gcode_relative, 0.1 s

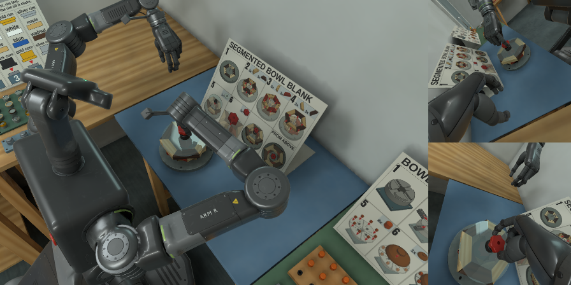R 384 84 121, 0 0 -100, 53 85 0, 13, tips -2 27 124, 31 66 125, 7 44 69, -10 41 63, -21 40 56. L 487 345 164, 0 1 -100, 1 100 1, 48, tips 15 -15 125, 23 -78 126, 6 -79 126, -10 -40 66, -21 -39 60. Base. Camera 59 -530 931, 36 50 -79, 80 -59 -1

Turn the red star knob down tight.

T1 G91 G1 X0.0 Y0.0 Z0.0 A0.0 B0.0 C0.0 S1.8
T1 M100 (thumb) 2.7 -0.6 -0.8
T1 M100 (index) -1.9 1.0 -0.3
T2 G91 G1 X0.0 Y0.0 Z0.0 A0.0 B0.0 C0.0 S47.8
